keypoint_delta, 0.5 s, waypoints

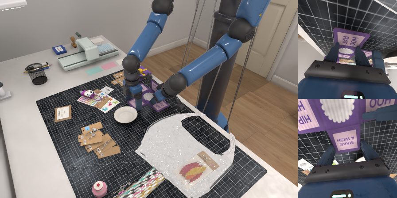R -83 679 758, -1 100 -1, 60 0 -80, 82. L 35 672 770, -35 82 46, -80 0 -59, 50. Base. Camera 691, -1 65 76, 100 1 0

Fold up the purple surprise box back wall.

R500498501504499494495500506 L503506500504500503497500497 B500500500
